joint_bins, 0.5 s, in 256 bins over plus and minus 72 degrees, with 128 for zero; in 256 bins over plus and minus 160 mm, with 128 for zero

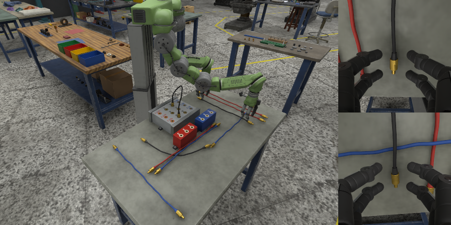R joints 1 30 17 57 46 -129 -5, 622 -208 59, 1 -1 -100, 63 77 0, 37, tips 19 -26 147, 18 27 146, -18 27 147, -18 -27 147. L joints -38 -43 79 68 49 -133 142, 327 4 57, -2 1 -100, -58 -82 0, 37, tips 18 26 147, 18 -27 146, -18 -27 147, -18 27 147. Torso joints 782. Base. Camera 284 -1291 852, -13 79 -60, 99 16 -1

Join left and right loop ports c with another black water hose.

128 128 126 119 117 146 115 0 128 147 120 128 102 117 128 102 116 128 153 116 128 135 114 128 121 140 119 0 128 108 119 128 155 115 128 155 115 128 101 115 125 128 128 128
